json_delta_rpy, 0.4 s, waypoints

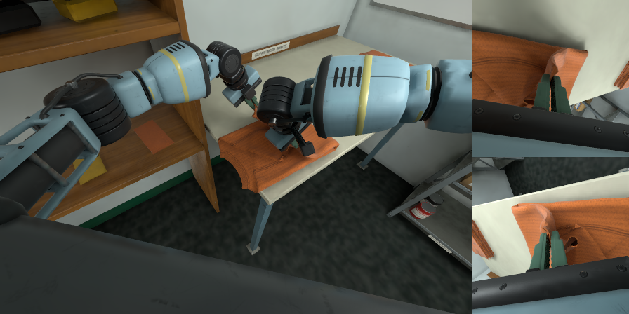R 559 -81 957, 37 -38 -84, -61 59 -54, 5. L 710 65 958, 38 -38 -85, 60 -59 53, 5. Base. Head 12 52. Camera 166 15 1351, 61 12 -78, 20 -98 0

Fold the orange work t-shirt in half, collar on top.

{"right": {"position": {"x": -24.9, "y": 25.1, "z": -32.6}, "rotation": {"roll": -1.4, "pitch": -1.6, "yaw": 0.1}, "grip": 0.06}, "left": {"position": {"x": -24.9, "y": 25.0, "z": -33.4}, "rotation": {"roll": -1.6, "pitch": -1.3, "yaw": -0.4}, "grip": 0.06}, "base": {"forward": 0.0, "left": 0.1, "turn_left": 0.0}, "head": {"pan": 0.1, "tilt": 0.0}}
